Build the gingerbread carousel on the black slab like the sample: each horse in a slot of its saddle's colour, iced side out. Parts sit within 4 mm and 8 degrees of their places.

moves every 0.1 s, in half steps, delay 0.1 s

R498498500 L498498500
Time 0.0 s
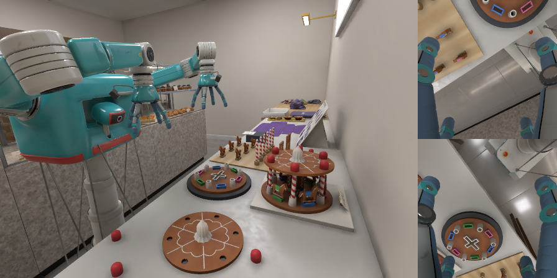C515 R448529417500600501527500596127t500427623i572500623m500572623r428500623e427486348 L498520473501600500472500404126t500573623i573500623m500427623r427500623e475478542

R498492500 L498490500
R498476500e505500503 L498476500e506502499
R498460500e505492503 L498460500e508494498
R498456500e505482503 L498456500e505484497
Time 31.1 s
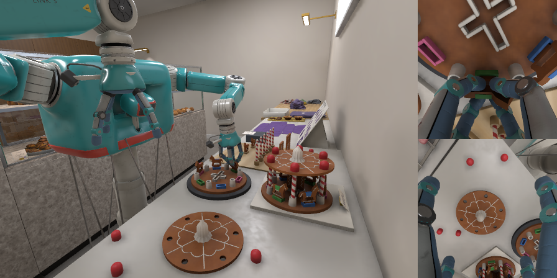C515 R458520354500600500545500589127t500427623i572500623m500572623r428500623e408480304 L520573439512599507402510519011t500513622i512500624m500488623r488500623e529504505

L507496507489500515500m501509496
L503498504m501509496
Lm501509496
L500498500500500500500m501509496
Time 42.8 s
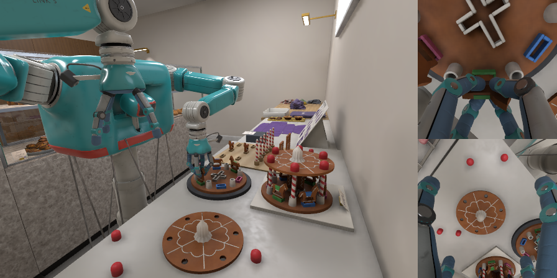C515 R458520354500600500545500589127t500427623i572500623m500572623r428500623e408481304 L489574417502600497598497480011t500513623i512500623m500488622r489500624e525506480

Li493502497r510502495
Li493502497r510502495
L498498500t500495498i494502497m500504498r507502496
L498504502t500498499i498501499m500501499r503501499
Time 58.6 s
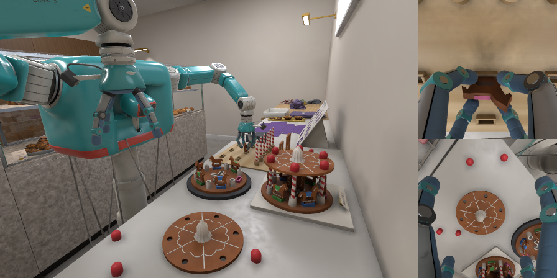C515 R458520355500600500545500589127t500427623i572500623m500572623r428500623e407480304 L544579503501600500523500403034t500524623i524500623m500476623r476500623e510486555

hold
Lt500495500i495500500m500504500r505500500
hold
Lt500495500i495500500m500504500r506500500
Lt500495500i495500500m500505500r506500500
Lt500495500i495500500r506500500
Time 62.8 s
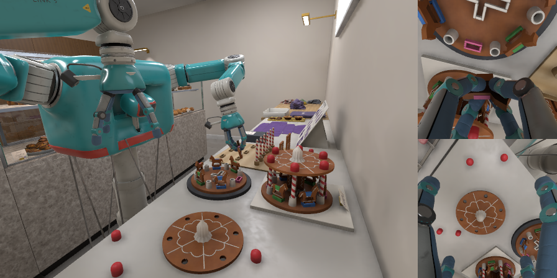C515 R458520355500600500545500589127t500427623i572500623m500572623r428500623e407480304 L524556427524596488451523584011t500512623i512500623m500487623r488500624e529482500

L491552475505524495500
L495536495
L498516500i493501496m499507497r510501495
Li493501496m499507497r510501495
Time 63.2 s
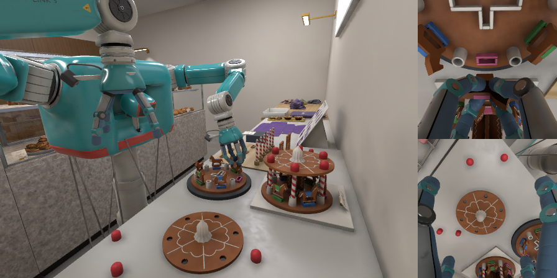C515 R458520355500600500545500589127t500427623i572500623m500572623r428500623e407480304 L522567421526596488471520594011t500512623i512500623m500487623r488500624e529488492

Li493501496m499507497r510501495
Li493501497m499507497r510501496
L498502502502500500500i493501497m499507497r510501495
L499514504504500501500i493501497m499507497r510501495
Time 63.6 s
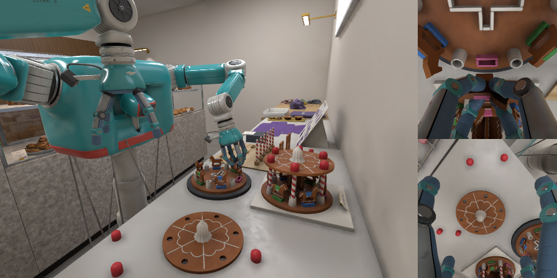C515 R458520355500600500545500589127t500427623i572500623m500572623r428500623e407480304 L522567421526596487471520594011t500512623i512500623m500487623r488500624e529489492

L497520505504500501500i493501497m499507497r510501495
L495516505i493501497m499506497r510501495
L495510503i493501497m499506497r510501495
L493506504i493501497m499506497r510501496
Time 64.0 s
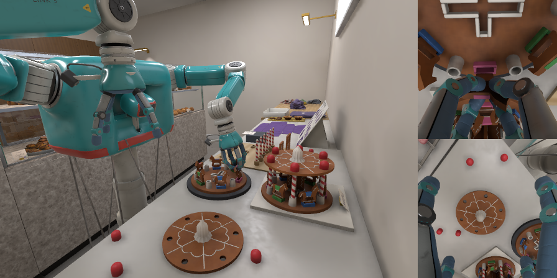C515 R458520355500600500545500589127t500427623i572500623m500572623r428500623e407480304 L522571421526596490471518594011t500512623i512500623m500487623r488500624e529491491

L493504504500500502500i493501497m499506497r510501496
L493502504503500505500i493501497m499506497r510501495
L500500500507500513500i493502497m499506497r510502495
L507498496511500522500i493502497m499506497r510502495
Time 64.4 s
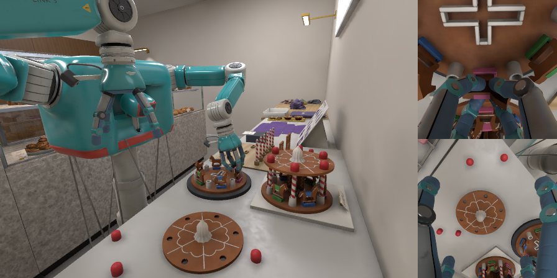C515 R458520355500600500545500589127t500427623i572500623m500572623r428500623e407480304 L521573422524597490471517594011t500512623i512500623m500487623r488500624e529492491

L511498496513500526500i493502496m499506497r510502495
L513498493514500528500i493502496m499506497r510502495
L511498494511500522500i493502496m499506497r510502495
L505498497504500511500i493502496m499506497r510502495
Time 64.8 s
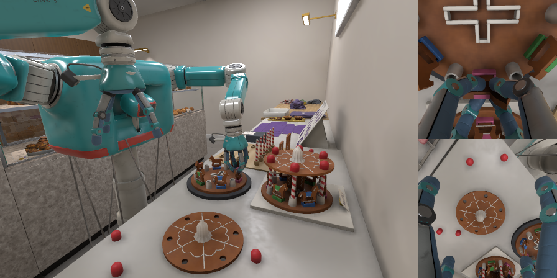C515 R458520355500600500545500589127t500427623i572500623m500572623r428500623e407480304 L523573421506600500469502595011t500512623i512500623m500487623r488500624e528493489

Lt500493496i493502497m499506497r510502495
L498496500500500500500i493502497m499506497r510502495
Li493502497m499506497r510502495
Li493502497m499506497r510502495
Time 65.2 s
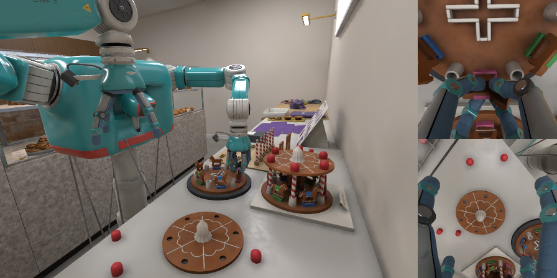C515 R458520355500600500545500589127t500427623i572500623m500572623r428500623e407480304 L523573421501600502469499595011t500512623i512500623m500487623r488500624e528494488

Li493502497m499506497r510502495
L498502500t500497499i496501499m499503499r505501498
L498508500t500500501i500500499m500501500r501500500
L498510502t500502500i502500500m500499500r499500500
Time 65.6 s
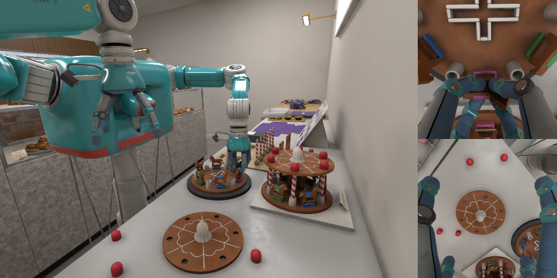C515 R458520355500600500545500589127t500427623i572500623m500572623r428500623e407480304 L523573421501600502469499595011t500512623i512500623m500487623r488500624e528494488

Lt500503500i503500500m500497500r497500500
Lt500504499i504500500m500496499r496500499
Lt500508500i508500500m500491500r490500499
L500498500t500514500i514500500m500485500r484500499
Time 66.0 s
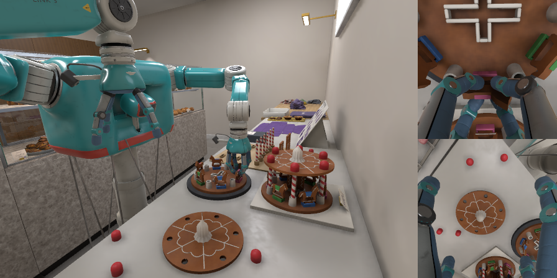C515 R458520355500600500545500589127t500427623i572500623m500572623r428500623e407480304 L523575421501600502469499595017t500515623i515500623m500485623r485500624e528495488

Lm500489501r487500500
L498488500t500507500
L498470500m500497500r497500500
L500450500
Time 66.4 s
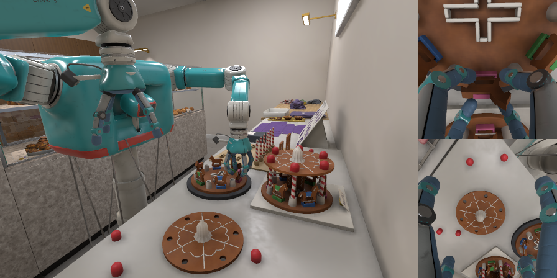C515 R458520355500600500545500589127t500427623i572500623m500572623r428500623e407480304 L523574421501600502469499595042t500528623i527500623m500473623r472500623e528495488

L500432502m500499500
L513424516500494500500
L534424538500480500500
L550440553500462500500
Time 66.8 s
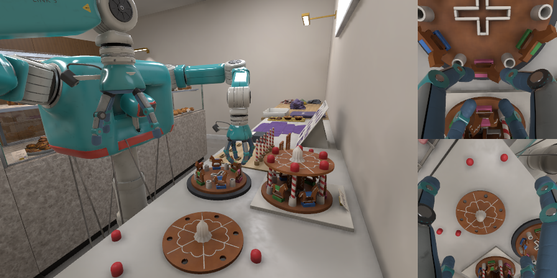C515 R458520355500600500545500589127t500427623i572500623m500572623r428500623e407480304 L525562422501600502467499595043t500528623i529500623m500471623r471500623e529487491

L552462557500444500500
L551480557500432500500
L550488553500428498500e499486545
L549490551500428498500
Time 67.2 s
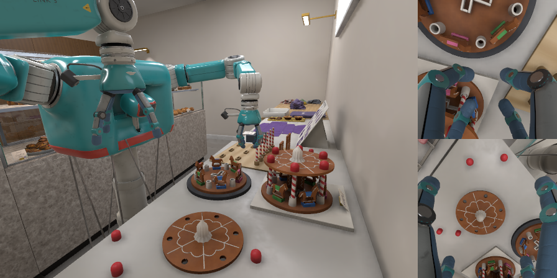C515 R458520355500600500545500589127t500427623i572500623m500572623r428500623e407480304 L536553433501600501435499576043t500528623i529500623m500471623r471500623e529482503

L547492552500428498500
L547494552500428500500
L547492552500428500500
L547492552500428498500
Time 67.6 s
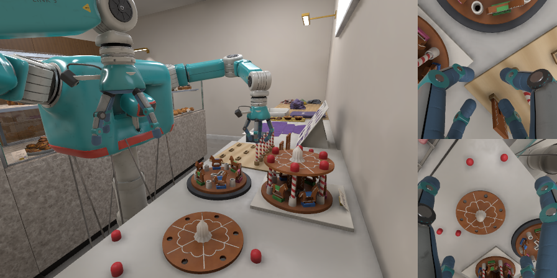C515 R458520355500600500545500589127t500427623i572500623m500572623r428500623e407480304 L546552444501600501405500531043t500528623i529500623m500471623r471500623e529480512

L547494552500428498500
L547494552500428500500
L549492551500428500500e494490522
L549492551500428498500e494492522
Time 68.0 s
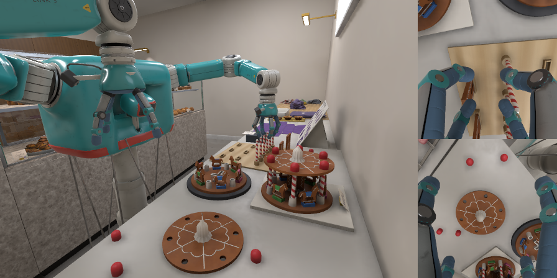C515 R458520355500600500545500589127t500427623i572500623m500572623r428500623e407480304 L557551455500600501402500478043t500528623i529500623m500471623r471500623e527480519

L549492551500428498500e494498522
L547494552500428500500e495502517
L547492552500430500500e497500513
L547492552500430500500
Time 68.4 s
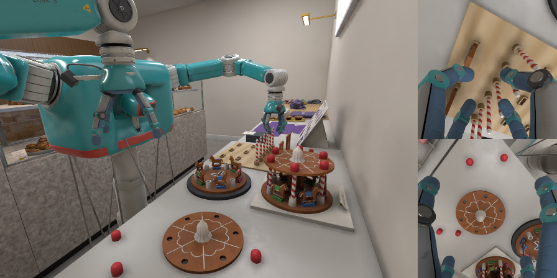C515 R458520355500600500545500590127t500427623i572500623m500572623r428500623e407480304 L569549467500600500432500427043t500528623i529500623m500471623r471500623e526479524

L547492552500428500500
L547492552502428500500
L549494551502428500500
L552494555500430498500
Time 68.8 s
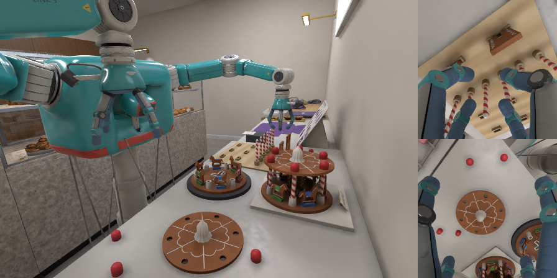C515 R458520355500600500545500589127t500427623i572500623m500572623r428500623e407480304 L578548477500600500472500404043t500528623i529500623m500471623r471500623e526479525

L558494562500434498500
L555498560500450500500
L544508546500474500500
L526508527500490498500
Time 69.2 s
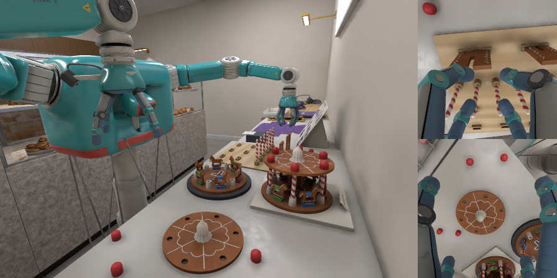C515 R458520355500600500545500589127t500427623i572500623m500572623r428500623e407480304 L590548489500600500519500402043t500528623i529500623m500471623r471500623e527482523

L509504513
hold
hold
hold
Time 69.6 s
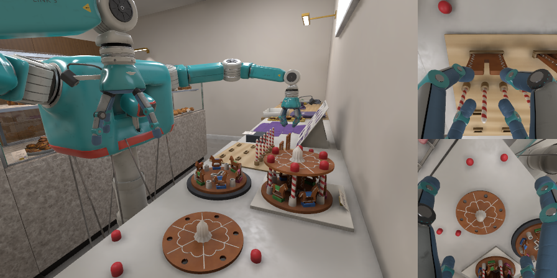C515 R458520355500600500545500589127t500427623i572500623m500572623r428500623e407480304 L594550493500600499523499403043t500528623i529500623m500471623r471500623e527485522

L498514500t500498499i498500499m500502499r502500499
L498534500t500495498i492500498m500507498r507500498
L496554501t500496500i496500500m500503500r504500500
L496560501t500499500i498500500m500502500r502500500
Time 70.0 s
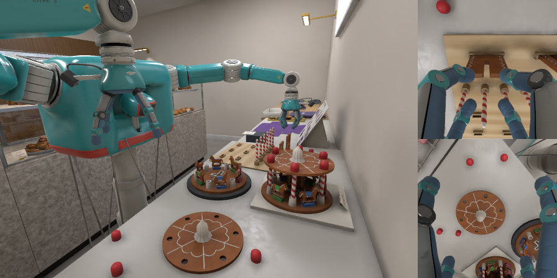C515 R458520355500600500545500589127t500427623i572500623m500572623r428500623e407480304 L594553493501600500523499403040t500527623i527500623m500473622r473500623e528486522

L498554498t500496499i494500498m500506498r506500498
L498540500t500499500i499500500m500501500r501500500
L498530500t500496499i494500498m500505498r506500498
L498522500t500501501i501500501m500499501r499500501
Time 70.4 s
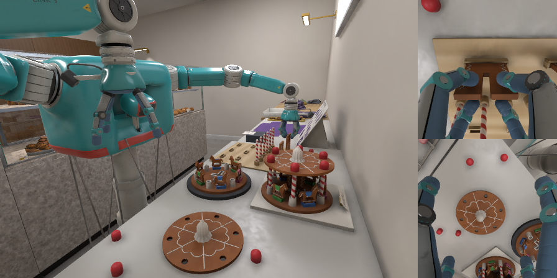C515 R458520355500600500545500589127t500427623i572500623m500572623r428500623e407480304 L594565493500600500523500403031t500523622i522500622m500478621r478500622e528493520

L498512500t500497499i495500499m500505499r505500499
Lt500502501i503500502m500498502r497500502
hold
hold
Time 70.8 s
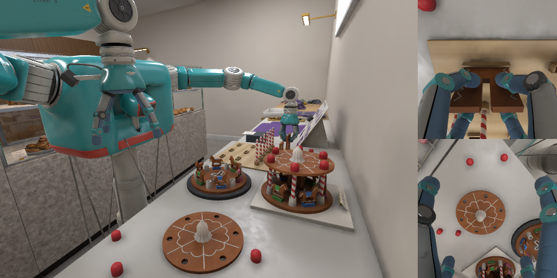C515 R458520355500600500545500589127t500427623i572500623m500572623r428500623e407480304 L594569493501600500523499403028t500522622i520500622m500480622r480500622e528495519

Lt500497501i497500501m500503501r503500501
L498498500502500500500t500496500i495500500m500505500r505500500
Lt500495500i494500500r506500500
L498496500t500495500i494500500m500506500r506500500
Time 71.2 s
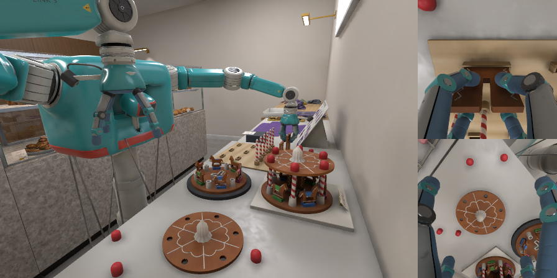C515 R458520355500600500545500589127t500427623i572500623m500572623r428500623e407480304 L594569493501600500523500403027t500520623i520500624m500480623r480500624e528495519

Lt500495500i494500500m500505500r506500500
Lt500495500i494500500m500505500r506500500
Lt500495500i494500500m500506500r506500500
Lt500495500i493500499m500506500r506500499
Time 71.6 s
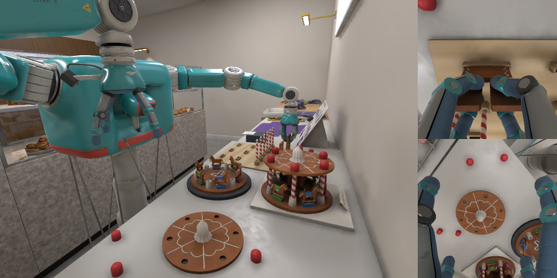C515 R458520355500600500545500589127t500427623i572500623m500572623r428500623e407480304 L594569493501600500523500403016t500515623i514500624m500485623r486500624e528495519

Lt500499499i497500498m500502499r503500498
Lt500496497i492500495m500507496r508500495
L500496500t500494496i489500494m500509494r511500494
L500480500i490500495r510500495
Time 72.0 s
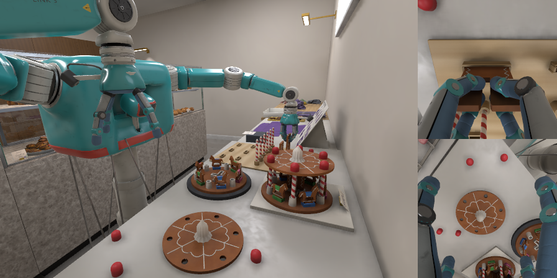C515 R458520355500600500545500589127t500427623i572500623m500572623r428500623e407480304 L594569493501600500523500403012t500513623i512500624m500487623r488500623e528495519

L496462499t500495498m500508496
L486444493
L474430483
L463418471500500502500e490438522
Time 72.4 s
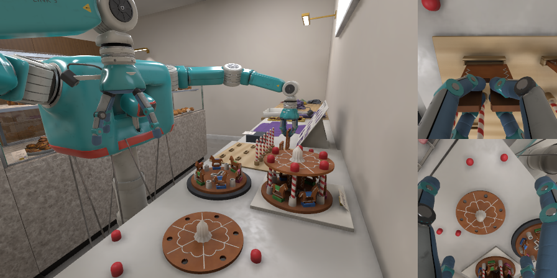C515 R458520355500600500545500589127t500427623i572500623m500572623r428500623e407480304 L592560492501600500523500403011t500513623i512500623m500488623r488500623e528491521

L454410465503498505500
L447408462506498507500
L444414458506498507500
L435434450506496507500
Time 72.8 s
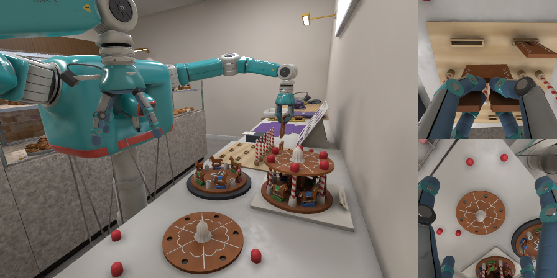C515 R458520355500600500545500589127t500427623i572500623m500572623r428500623e407480304 L582542484498600503524504403011t500513623i512500623m500488623r488500623e526478525

L422460440506496507500
L413482434506498507500
L413492432504498507500
L413496432504496507500
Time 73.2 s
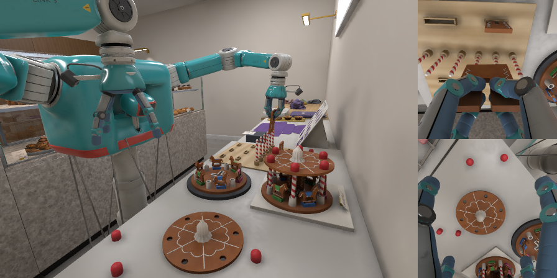C515 R458520355500600500545500589127t500427623i572500623m500572623r428500623e407480304 L565535471493600507526509404011t500513623i512500623m500488623r488500623e525471525

L413498432506496509500e503486467
L411498433506498509500
L413498432506498507500
L413504434506496507500
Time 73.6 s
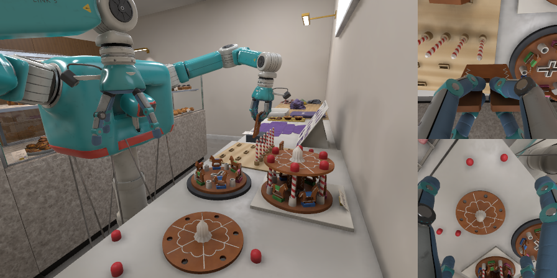C515 R458520355500600500545500590127t500427623i572500623m500572623r428500623e407480304 L547535456487599511527514405011t500513623i512500623m500488623r488500623e525469518

L413514434506496507500
L413520434506498507500
L415522434506498507500
L417526435506496507500
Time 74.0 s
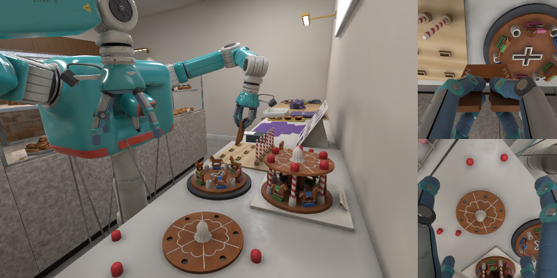C515 R458520355500600500545500589127t500427623i572500623m500572623r428500623e407480304 L526539440482597515529520406011t500513623i512500623m500488623r488500623e527470503

L418534439506496507500e499516427
L428552447e498526431
L442564457503498504500e498536439
L464564475
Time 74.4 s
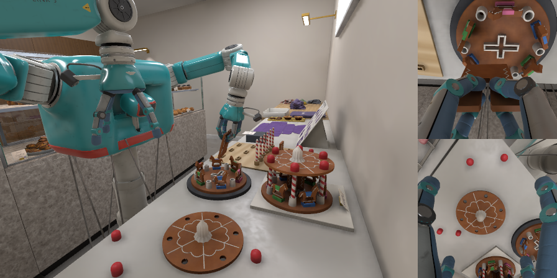C515 R458520355500600500545500589127t500427623i572500623m500572623r428500623e407480304 L512548430478596518529524407011t500513623i512500623m500488623r488500623e527473491

L486552491
L496528499
hold
Lr508500496
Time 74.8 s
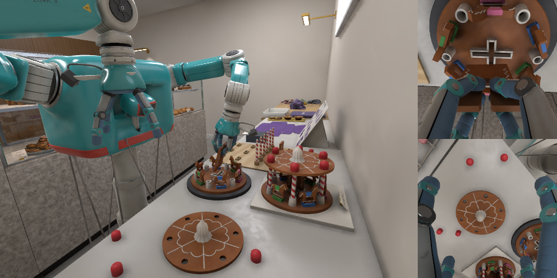C515 R458520355500600500545500589127t500427623i572500623m500572623r428500623e407480304 L509558427477596518530525408011t500513623i512500623m500488623r488500623e527480485

hold
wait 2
L498510498497502496500
L495522497497504495500
L497522496497504496500
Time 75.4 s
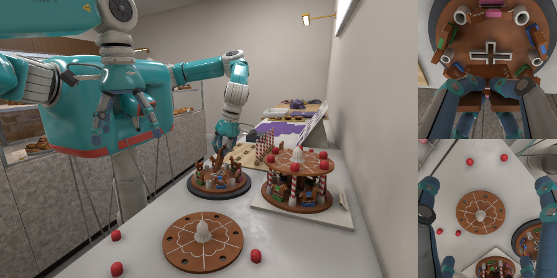C515 R458520355500600500545500589127t500427623i572500623m500572623r428500623e407480304 L509559427479596517529523407011t500513623i512500623m500488623r488500623e527480485

L501514496
L503508495
L503504495500500498500
L501500494499500496500
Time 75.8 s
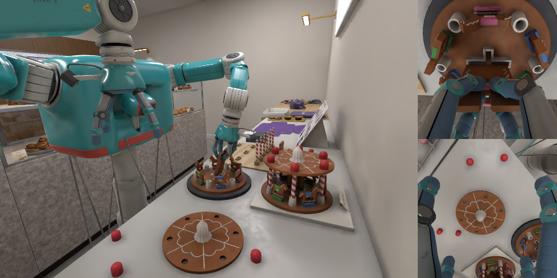C515 R458520355500600500545500589127t500427623i572500623m500572623r428500623e407480304 L509563426480596517528522407011t500513623i512500623m500488623r488500623e527482484

L499498494496500493500
L491498498493500487500
L484498503488500480500
L480498510485500479500
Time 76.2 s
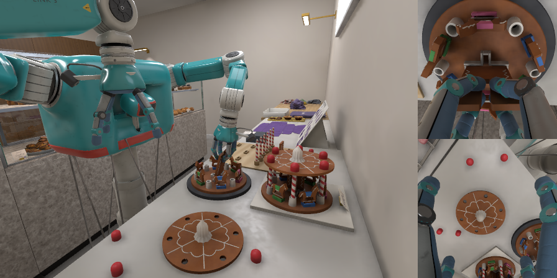C515 R458520355500600500545500589127t500427623i572500623m500572623r428500623e407480304 L509563425487598513530517406011t500513623i512500623m500488623r488500623e527481483

L480498514483500479500
L485500517484500483500
L487500517485500489500
L492498510
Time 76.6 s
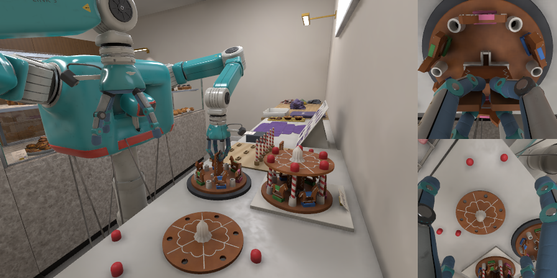C515 R458520355500600500545500589127t500427623i572500623m500572623r428500623e407480304 L506564428501600502531501405011t500513623i512500623m500488623r488500623e527477487

L497498505
L498498502500500500500
hold
hold
L498502500
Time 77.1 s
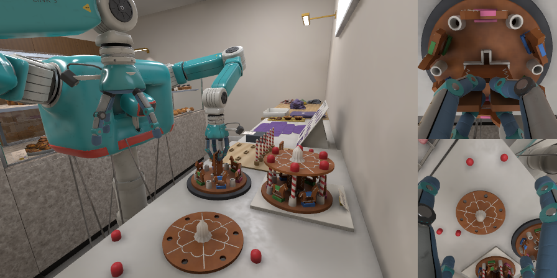C515 R458520355500600500545500589127t500427623i572500623m500572623r428500623e407480304 L505564428502600499531499405011t500513623i512500623m500488623r488500623e527476489

L498508500
hold
hold
L498498500t500494497i491501495r508501497
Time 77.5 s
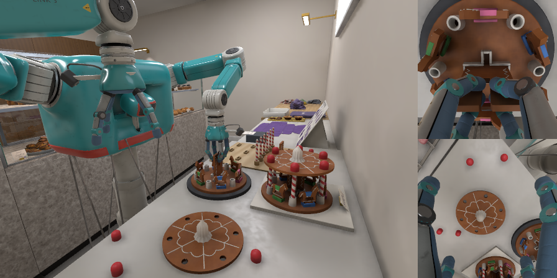C515 R458520355500600500545500589127t500427623i572500623m500572623r428500623e407480304 L505565428502600499531499405011t500513623i512500623m500488623r488500623e527477488

hold
Lt500495497i495501498m500507496r504501498
Lt500504502i504501502m500498501r496501502
Lt500521506i530501506m500477506r472501506
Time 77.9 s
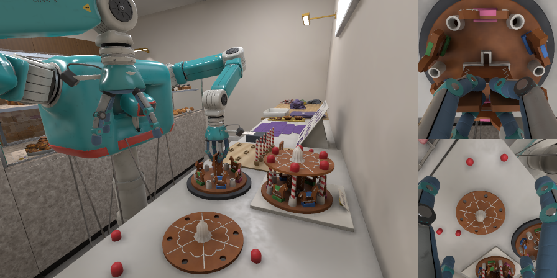C515 R458520355500600500545500589127t500427623i572500623m500572623r428500623e407480304 L505566428502600499531499405011t500513623i512500623m500488623r488500624e527477488

Lt500541506i562500499m500456505r436500498
Lt500552499i576500485m500450501r428500488
Lt500540495m500462497r444500484
Lt500523494m500474494
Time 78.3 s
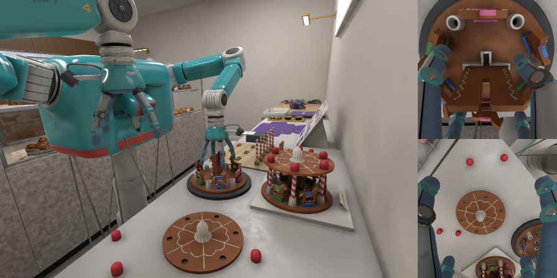C515 R458520355500600500545500589127t500427623i572500623m500572623r428500623e407480304 L505566428502600499531499405097t500557628i573500623m500446629r428500624e527477488

Li513500491r488500492
Li507500494r492500493
Lt500502500r493500494
hold
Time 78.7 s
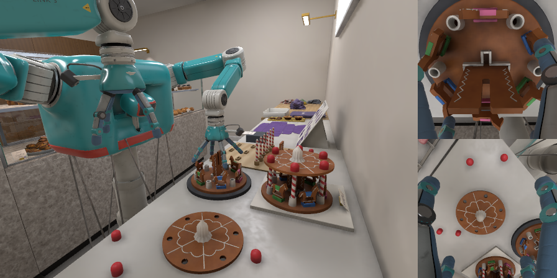C515 R458520355500600500545500589127t500427623i572500623m500572623r428500623e407480304 L505565428502600499531499405126t500571623i594500610m500428624r408500612e527477488

L500494500t500496500m500503500
L500482500t500488500m500511500
L500464500m500511500e495472503
L498446502t500490499m500510499
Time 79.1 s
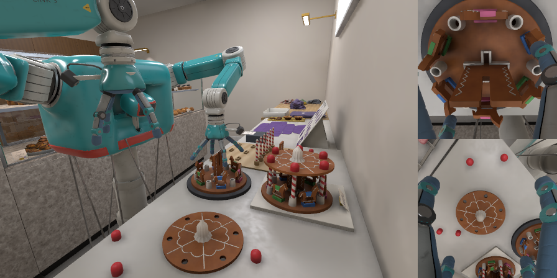C515 R458520355500600500545500589127t500427623i572500623m500572623r428500623e407480304 L505563428502600499531499405117t500565624i596500608m500435624r404500609e527476488

L505438505t500493499m500510499
L535446519500498500500t500494500m500510500
L567460537500492500500t500495500m500511500
L585478548500482500500t500495500m500512500
